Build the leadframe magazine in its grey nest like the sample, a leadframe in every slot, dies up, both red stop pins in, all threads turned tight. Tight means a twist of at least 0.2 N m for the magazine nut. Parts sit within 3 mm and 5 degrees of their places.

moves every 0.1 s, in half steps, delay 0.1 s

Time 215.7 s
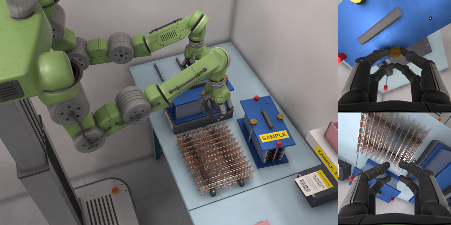C550 R537764472510599493424512564019t518482646i518517646m482517646r482483646e463721445 L520772537500600500403500525023t521520647i518482646m482494646r482508646e445729527

R496508502485434483500t500507498i500491497m500490497r500509497 L497472499t499505500i500495500m500493500r500507500
R498506501485434483500t500515494i500480490m500479490r500520490 L500456504499504498500t498509500i500491500m500484501r500515501
R496510500483434484500t500498502i500503502m500503502r500497502 L512460528505522493500t498507500i500494500m500483501r500515501e507468510
R496508502483434484500t500505498i500492497m500491496r500510496 L526472554511540487500t499502500i500497500r500511501
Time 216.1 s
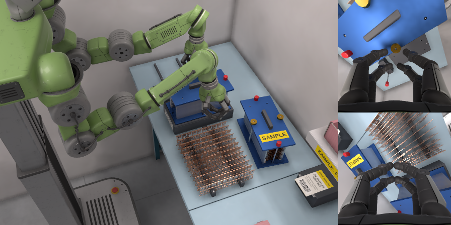C550 R537766472526596491406527520000t518492643i518504641m482505643r482494642e456726444 L521766538501600500404501528035t519527647i518476646m482485646r482516646e446726528

R498510501479436482500t500494503i500510505m500508504r500492504 L536482574514554484500t500497500
R498512501475438479500 L541494583516560483500m500497500r500503500
R497512504469444475500 L544498588517562480500t500498500
R496512502465448471500m500504501 L544504588518562479500
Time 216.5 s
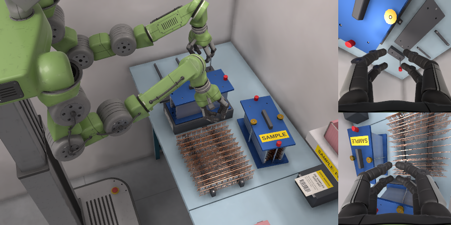C550 R538768472543590492412539472008t518487646i518511646m482511646r482488646e447731442 L529763553513599508422506563035t519525646i518475646m482476646r482524647e448723532

R496514502460454467500 L543514586518562479500
R496514502457460461500 L542526584518562479500
R496516502454466459500 L540544581517558480500
R498516501453468457500 L535556572515552481500
